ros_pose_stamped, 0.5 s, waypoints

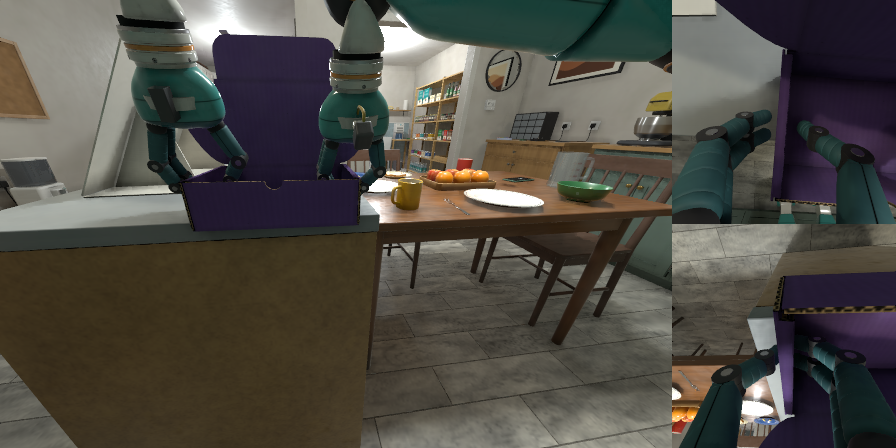R 538 -102 159, 31 -7 -95, 7 100 -5, 3, tips 0 -6 144, 12 14 145, -12 14 145. L 547 110 177, 32 1 -95, -4 -100 -2, 28, tips 0 23 146, 12 -22 147, -12 -22 147. Base. Camera 194 -16 251, 91 -16 -38, -17 -98 0
right_pose: {position: {x: 0.5379, y: -0.1018, z: 0.1593}, orientation: {x: 0.029, y: 0.986, z: -0.031, w: 0.160}}
right_gripper: {position: 0.0030}
right_thumb: {thumb_x: 0.0000, thumb_y: -0.0062, thumb_z: 0.1438}
right_index: {index_x: 0.0115, index_y: 0.0143, index_z: 0.1448}
right_middle: {middle_x: -0.0115, middle_y: 0.0137, middle_z: 0.1449}
left_pose: {position: {x: 0.5468, y: 0.1098, z: 0.1768}, orientation: {x: -0.986, y: 0.022, z: -0.164, w: 0.007}}
left_gripper: {position: 0.0279}
left_thumb: {thumb_x: 0.0000, thumb_y: 0.0233, thumb_z: 0.1456}
left_index: {index_x: 0.0115, index_y: -0.0215, index_z: 0.1467}
left_middle: {middle_x: -0.0115, middle_y: -0.0219, middle_z: 0.1466}
base: {forward: 0.0000, left: 0.0000, turn_left: 0.000}

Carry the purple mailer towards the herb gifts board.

right_pose: {position: {x: 0.5381, y: -0.1020, z: 0.1557}, orientation: {x: 0.029, y: 0.986, z: -0.032, w: 0.158}}
right_gripper: {position: 0.0000}
right_thumb: {thumb_x: 0.0000, thumb_y: 0.0204, thumb_z: 0.1273}
right_index: {index_x: 0.0115, index_y: -0.0050, index_z: 0.1365}
right_middle: {middle_x: -0.0115, middle_y: -0.0061, middle_z: 0.1363}
left_pose: {position: {x: 0.5477, y: 0.1096, z: 0.1737}, orientation: {x: -0.986, y: 0.022, z: -0.162, w: 0.007}}
left_gripper: {position: 0.0220}
left_thumb: {thumb_x: 0.0000, thumb_y: 0.0183, thumb_z: 0.1456}
left_index: {index_x: 0.0115, index_y: -0.0165, index_z: 0.1467}
left_middle: {middle_x: -0.0115, middle_y: -0.0169, middle_z: 0.1466}
base: {forward: 0.0000, left: 0.0001, turn_left: 0.000}
